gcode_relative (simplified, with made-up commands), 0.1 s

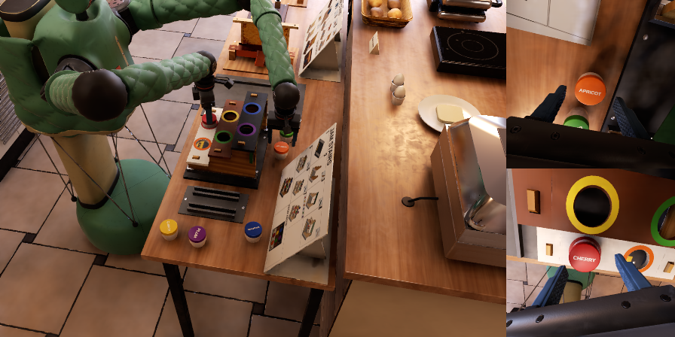R 521 -120 138, 1 0 -100, 38 -92 1, 75. L 801 -147 75, 0 0 -100, -100 0 0, 75. Base. Camera 863 -1237 1150, -10 65 -75, 98 17 2

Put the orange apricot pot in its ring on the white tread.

T1 G91 G1 X-1.0 Y-21.3 Z3.1 A0.0 B0.0 C0.0 S78.4
T2 G91 G1 X-0.4 Y-0.6 Z-0.1
